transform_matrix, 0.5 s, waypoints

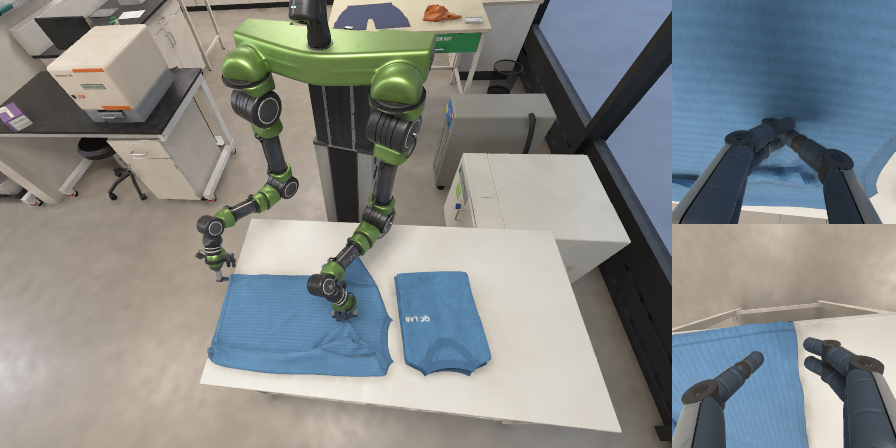R 464 -324 883, 0 0 -100, -97 -24 0, 43, tips 0 -31 146, 12 29 147, -12 30 147. L 475 177 836, 13 0 -99, -24 97 -3, 0, tips 0 3 144, 12 3 145, -12 -4 147. Base. Camera 775 346 1960, -50 -25 -83, -34 94 -8
right matrix: 0.243 -0.970 -0.003 0.464 -0.970 -0.243 0.004 -0.324 -0.004 0.002 -1.000 0.883; gripper: 0.043; thumb: 0.000 -0.031 0.146; index: 0.012 0.029 0.147; middle: -0.012 0.030 0.147
left matrix: -0.961 -0.244 0.132 0.475 -0.246 0.969 -0.002 0.177 -0.127 -0.034 -0.991 0.836; gripper: 0.000; thumb: 0.000 0.003 0.144; index: 0.012 0.003 0.145; middle: -0.012 -0.004 0.147
base: 0.000 0.000 0.000

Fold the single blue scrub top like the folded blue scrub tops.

right matrix: 0.243 -0.970 -0.003 0.463 -0.970 -0.243 0.004 -0.324 -0.004 0.002 -1.000 0.883; middle: -0.012 0.029 0.147
left matrix: -0.932 -0.236 0.274 0.460 -0.248 0.969 -0.008 0.165 -0.263 -0.075 -0.962 0.830; thumb: 0.000 -0.026 0.124; index: 0.012 0.023 0.132; middle: -0.012 0.022 0.132
